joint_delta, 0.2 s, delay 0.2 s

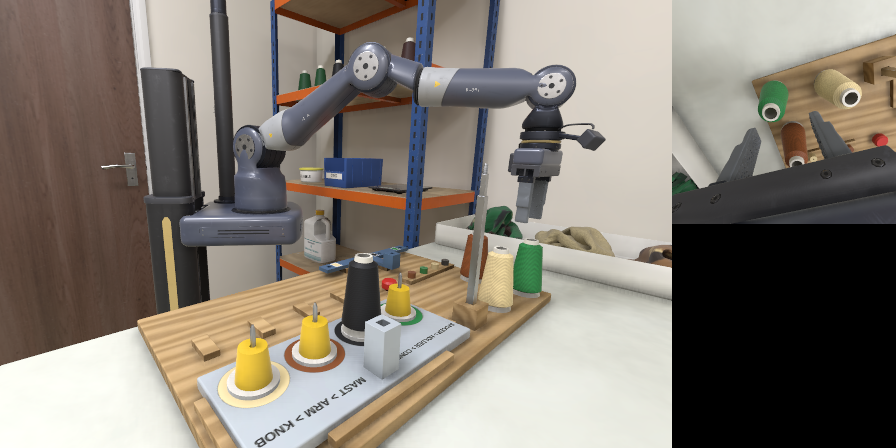R joints 35 68 27 0 86 22, 597 -377 180, -1 1 -100, -84 -55 1, 60. Torso joints 546. Base. Camera 150 -935 284, 13 97 -21, 99 -13 2

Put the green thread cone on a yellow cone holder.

R489544445502507511500
